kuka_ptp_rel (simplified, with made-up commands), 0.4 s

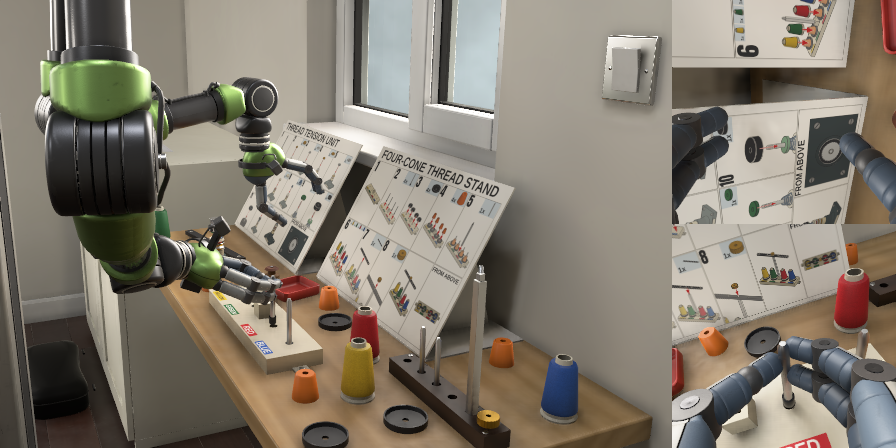R joints -82 -27 89 -101 -43 -131, 314 -15 100, 91 -5 -40, -11 -99 -13, 1, tips 0 -9 144, 12 9 146, -12 9 147. L joints 15 -12 111 0 -99 -15, 463 300 152, 64 0 -76, -76 0 -64, 81, tips 0 50 146, 12 -48 147, -12 -48 147. Torso joints 726. Base. Camera 28 -1095 513, 33 90 -27, 94 -34 1

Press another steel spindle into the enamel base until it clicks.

R: PTP_REL {A1 0.57, A2 0.92, A3 -1.98, A4 -1.00, A5 0.35, A6 0.92}
R: GRIP(0.0)
R: SET_thumb({thumb_x 0.0, thumb_y -1.2, thumb_z 1.2})
L: GRIP(81.3)
